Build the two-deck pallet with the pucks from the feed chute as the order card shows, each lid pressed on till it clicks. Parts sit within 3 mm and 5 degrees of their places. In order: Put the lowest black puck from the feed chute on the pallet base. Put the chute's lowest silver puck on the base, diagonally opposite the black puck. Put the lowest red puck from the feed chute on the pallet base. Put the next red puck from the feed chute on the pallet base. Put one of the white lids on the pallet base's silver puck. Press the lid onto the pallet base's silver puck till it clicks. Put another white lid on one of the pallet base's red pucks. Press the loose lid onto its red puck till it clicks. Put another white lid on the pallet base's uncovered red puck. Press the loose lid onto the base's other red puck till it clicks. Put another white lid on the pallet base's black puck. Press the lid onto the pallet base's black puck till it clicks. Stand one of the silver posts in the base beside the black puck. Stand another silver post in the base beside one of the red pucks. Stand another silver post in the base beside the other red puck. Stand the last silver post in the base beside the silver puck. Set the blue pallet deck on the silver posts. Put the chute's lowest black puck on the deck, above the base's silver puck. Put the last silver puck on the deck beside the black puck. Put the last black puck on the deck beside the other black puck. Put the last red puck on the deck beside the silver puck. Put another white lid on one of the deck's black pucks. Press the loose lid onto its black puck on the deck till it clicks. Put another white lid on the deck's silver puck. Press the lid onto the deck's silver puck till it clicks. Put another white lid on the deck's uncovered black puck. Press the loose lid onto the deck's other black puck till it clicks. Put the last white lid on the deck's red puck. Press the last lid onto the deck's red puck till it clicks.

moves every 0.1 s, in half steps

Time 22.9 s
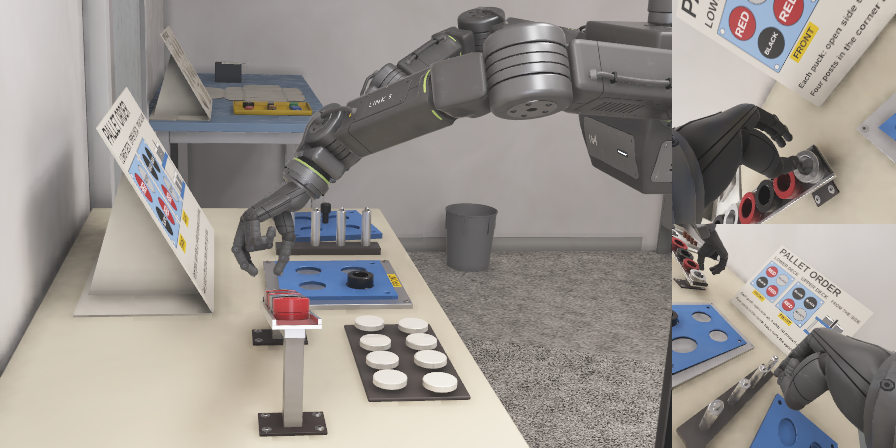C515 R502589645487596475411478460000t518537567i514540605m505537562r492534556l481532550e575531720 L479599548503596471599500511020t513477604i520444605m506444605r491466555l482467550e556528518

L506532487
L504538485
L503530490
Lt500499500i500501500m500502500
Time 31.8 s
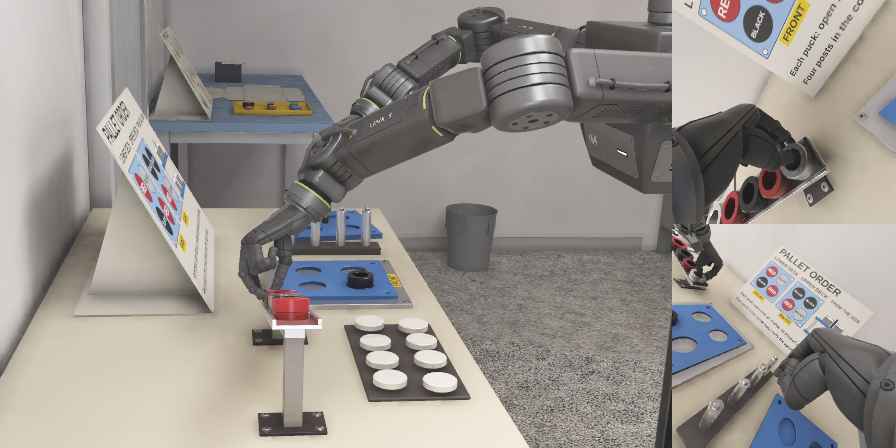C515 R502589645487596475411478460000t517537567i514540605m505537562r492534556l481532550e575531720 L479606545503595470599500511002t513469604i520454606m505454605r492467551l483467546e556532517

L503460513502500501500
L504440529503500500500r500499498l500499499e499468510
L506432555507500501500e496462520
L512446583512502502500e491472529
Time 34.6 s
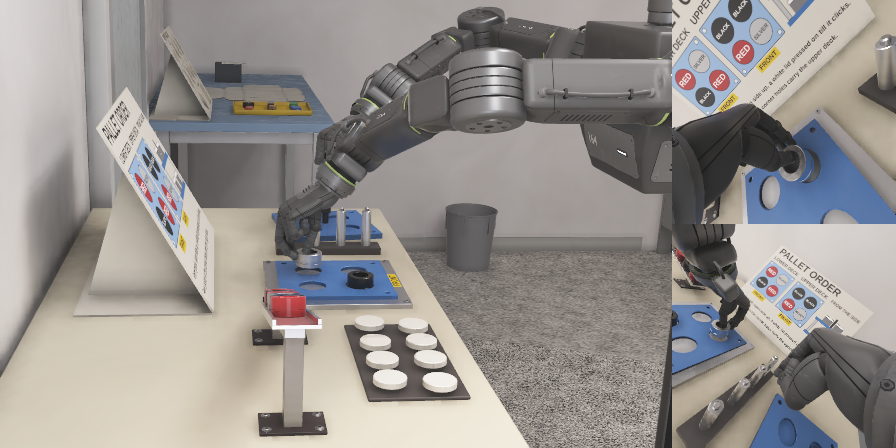C515 R502589645487596475411478460000t518537567i514540605m505537562r492534556l481532550e575531720 L488609601500600500599500511003t511470605i520455606m505454605r491464547l482465543e549537542

Lt502488496i499505498
hold
L501500498
L502504501
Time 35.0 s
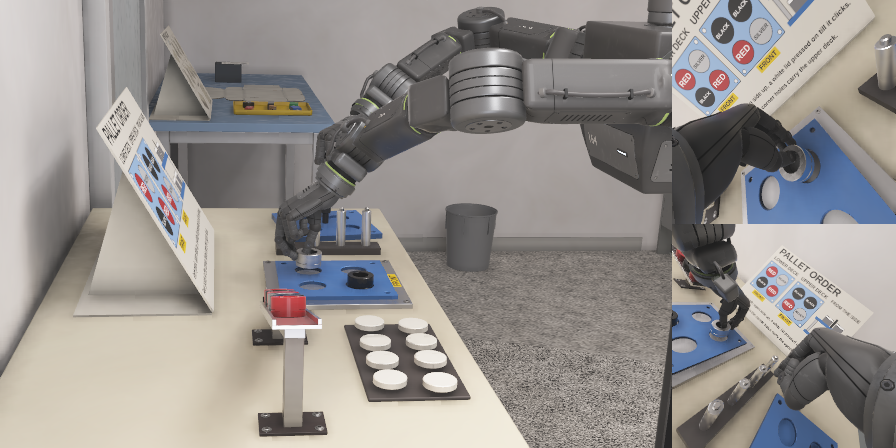C515 R502589645487596475411478460000t517537567i514540605m505537562r492534556l481532550e575531720 L488609601500600500599500511003t512470605i520455606m506454605r491464547l482465543e549537542

L502510501
L502518501
L503518500
L503514500
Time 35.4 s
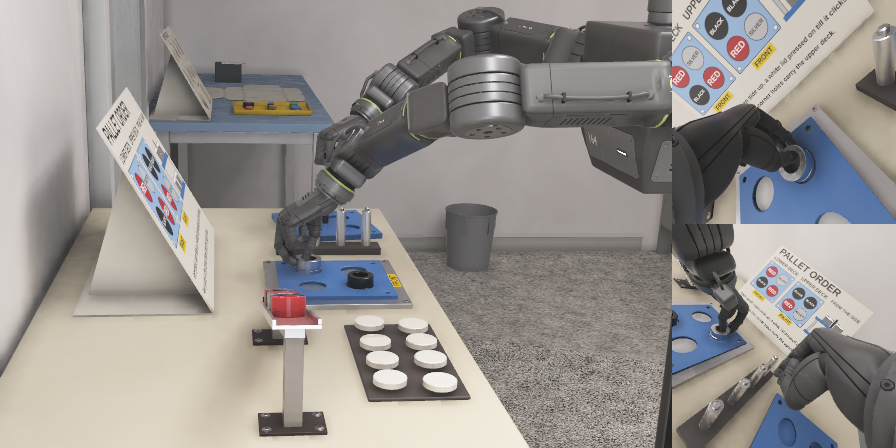C515 R502589645487596475411478460000t518537567i514540605m505537562r492534556l481532550e575531720 L488612601500600500599500511003t512470605i520455606m506454605r491464547l482465543e549539543

L503508500t501494498i499502499m499503498
Lt499500500i500501500m500501500
L504502498t500501500i500499500m500499500
Lt500502500i500498500m500498500
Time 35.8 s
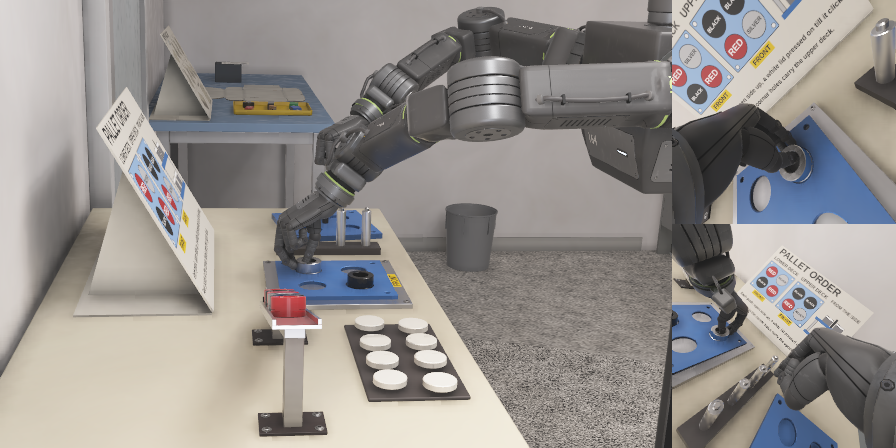C515 R502589645487596475411478460000t517537567i514540605m505537562r492534556l481532550e575531720 L488613601500600500599500511005t511471605i521454606m506453605r491464547l482465543e549540543

Lt500502500i500497500m500497500
Lt500503500i500497500m500497500
L501500498t501508500i500491500m500493500r500500502l500500502
Lt501509500r500501503l500501503
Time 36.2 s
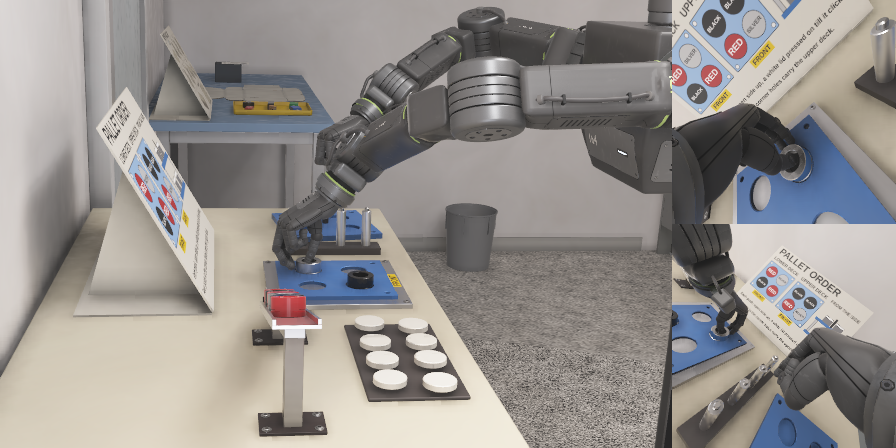C515 R502589645487596475411478460000t518537567i514540605m505537562r492534556l481532550e575531720 L488613601500600500599500511014t512475604i521448606m505448605r492464548l482465544e549540543

L501492498t501509500i499494500m500495500r500502506l501502504
L501480498r500501503l500502504
L502458494t501502500l500500503
L502430486497500500500t500497500r500500502l500500502e503456484
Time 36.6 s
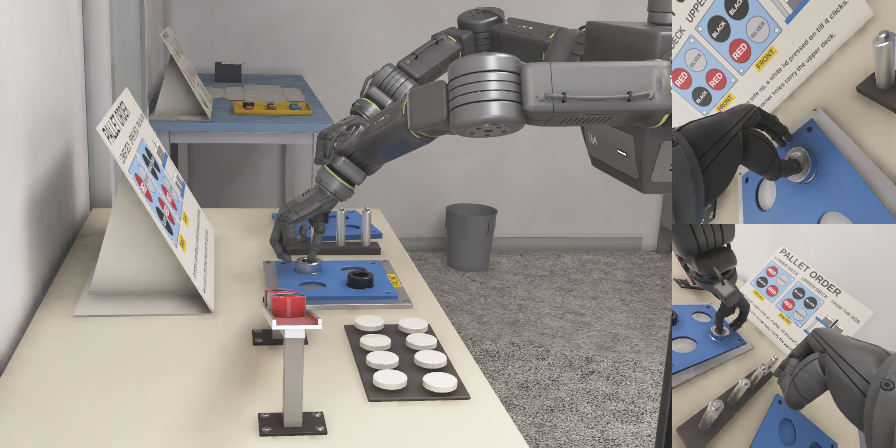C515 R502589645487596475411478460000t518537567i514540605m505537562r492534556l481532550e575531720 L488609601500600500599500511025t513481604i520444606m505444605r492466552l482467548e549539542

L497416463494500501500t500496500e506442471
L491418433488500498500l500500501e509442461
L485436402484500497500t500498500r500500502e514454446
L480462380480500496500l500500501e516472440
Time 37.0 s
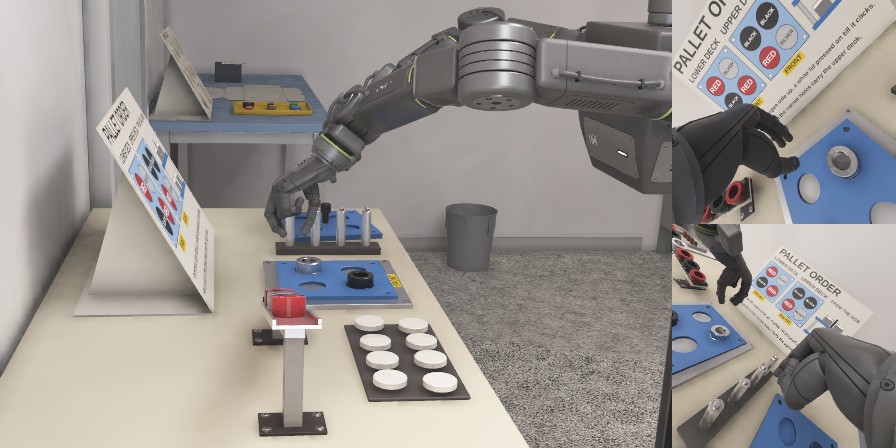C515 R502589645487596475411478460000t517537567i514540605m505537562r492534556l481532550e575531720 L486596589500600493599500511021t513478604i520444606m505444605r492466554l482467549e550529536

L478482370478500498500e517480442
L478494364478500498500r500500501e518486444
L479500366478500498500
L479504368478500498500
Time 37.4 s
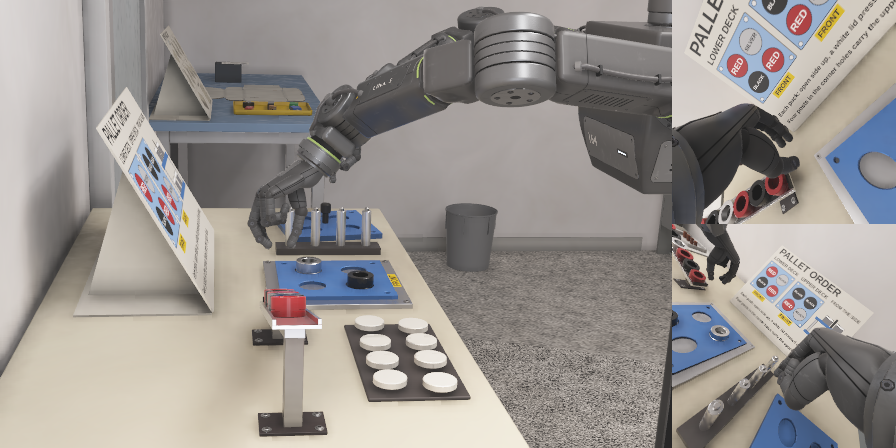C515 R502589645487596475411478460000t518537567i514540605m505537562r492534556l481532550e575531720 L482595566502598481599500510020t513477604i520444606m505444605r492466555l482467550e553526525

L483512379478500498500
L487518400483500499500
L492518431488500498500
L496512461
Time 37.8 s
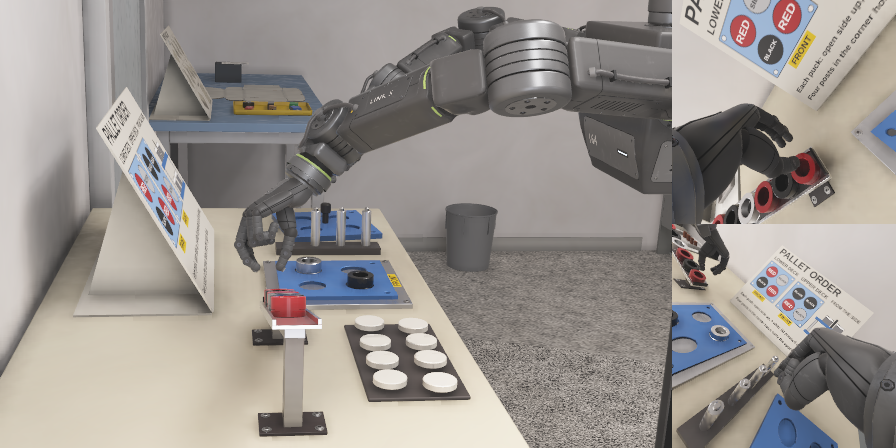C515 R502589645487596475411478460000t518537567i514540605m505537562r492534556l481532550e575531720 L479598550503596472599500510020t513477604i520444606m505444605r492466555l482467550e555528519

L500504482
hold
hold
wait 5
L504510495
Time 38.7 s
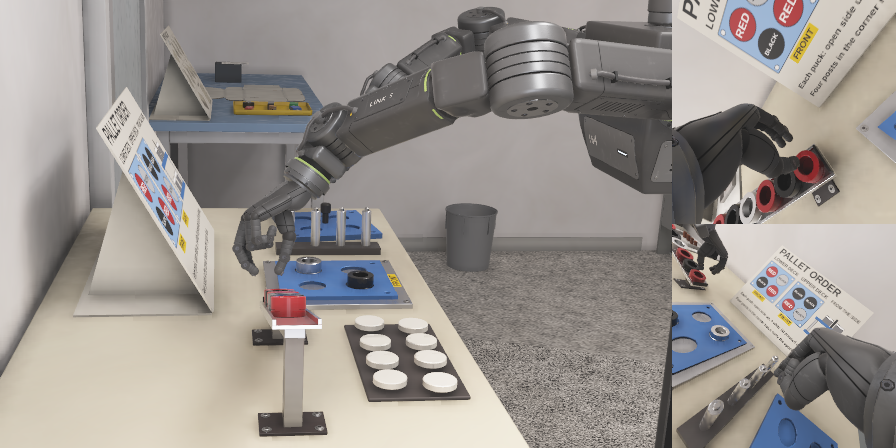C515 R502589645487596475411478460000t518537567i514540605m505537562r492534556l481532550e575531720 L479599548503596471599500510020t513477604i520444606m505444605r492466555l482467550e556528518

L504522493499498502500e496506507
L503534487e494516508
L503536487
L503528490500500500500
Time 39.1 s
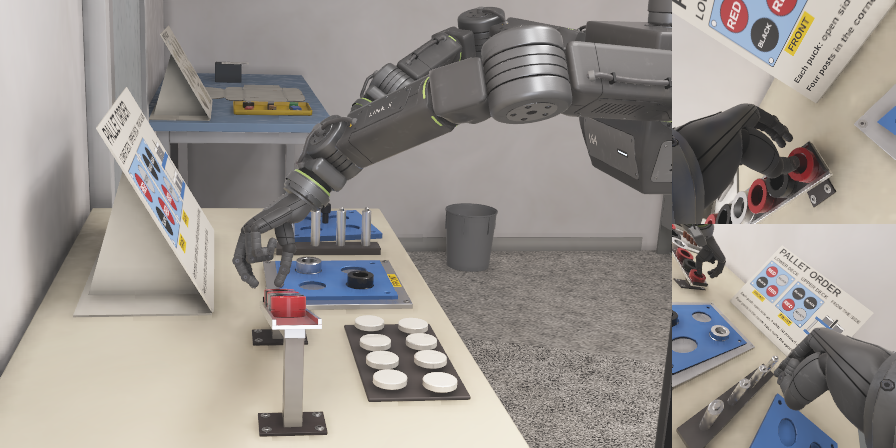C515 R502589645487596475411478460000t518537567i514540605m505537562r492534556l481532550e575531720 L479603547503595470599500511020t513477604i520444606m505444605r492466555l482467550e555530518

L504518493t500497500i500504500m500503500
L502508494t500495500i500506500m500505500
Li500507500m500505500
L503502497t500496500i500507499m500505500
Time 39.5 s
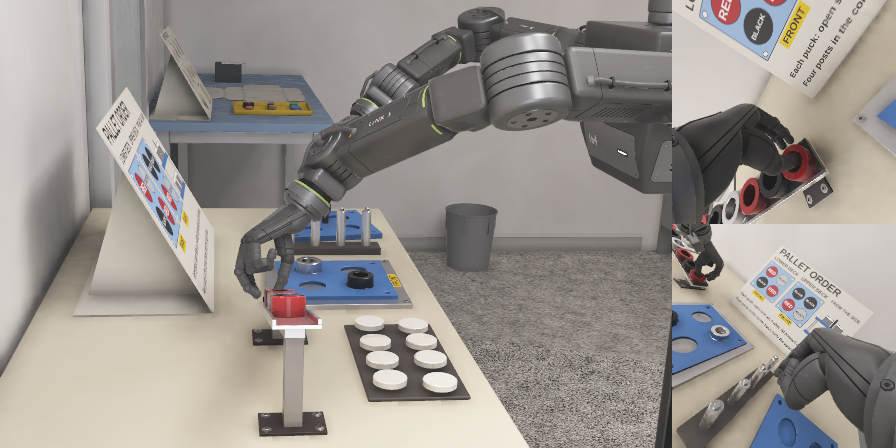C515 R502589645487596475411478460000t518537567i514540605m505537562r492534556l481532550e575531720 L479606546503595470599500511012t513473604i520449606m505448605r492466555l482467550e555531518

Lt500496500i500507499m500505500
Lt500496500i500506500m500505500
Li500503500m500505500
Lt500501500i500500499m500505500
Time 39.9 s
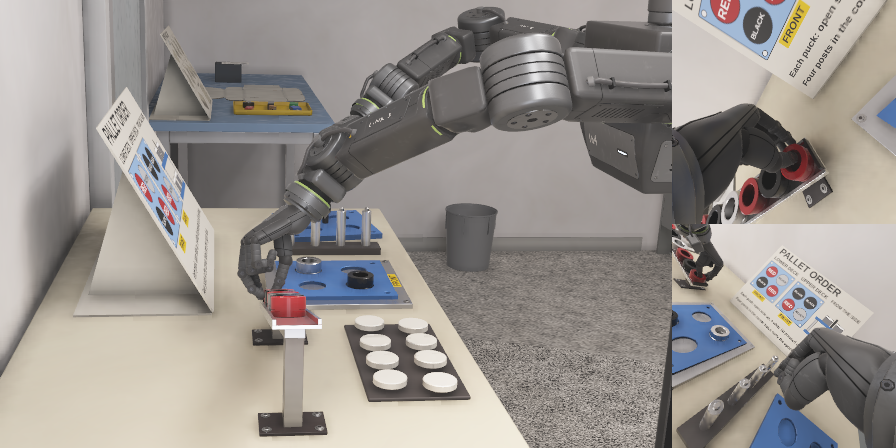C515 R502589645487596475411478460000t517537567i514540605m505537562r492534556l481532550e575531720 L479606546503595470599500511005t513471605i520454606m506454606r492466555l482467550e555531518

Lt500495498i499504498m500502499
Lt501488496i499507497m499503497r500500498l501500498
Lt501486496i499507498
L503496497t501488496m499504498r500500497
